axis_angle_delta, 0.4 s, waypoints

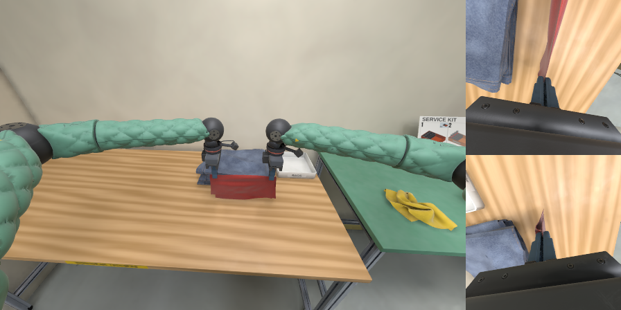R 726 -126 972, 0 0 -100, -100 0 0, 3. L 727 110 971, 0 0 -100, -100 0 0, 2. Base. Head 3 33. Camera 155 4 1453, 83 4 -55, 5 -100 0

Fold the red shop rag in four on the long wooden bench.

right position: 0.2 0.0 0.0; rotation: -0.22 0.23 0.95 0.3; gripper: 0.3
left position: 0.2 0.1 0.0; rotation: 0.68 -0.69 0.25 0.2; gripper: 0.3
base: 0.0 0.0 0.0
